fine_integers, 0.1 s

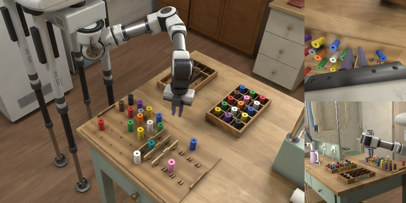R 723 33 1006, -1 0 -100, 91 42 -1, 16. Base. Camera 1236 -663 1874, -50 53 -69, 73 69 1
72312,3267,100619,-16912,-26402,73,1596,0,0,0

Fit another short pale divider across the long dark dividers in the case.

74645,-1951,100619,-18980,-25058,98,1596,-6,-3,-1
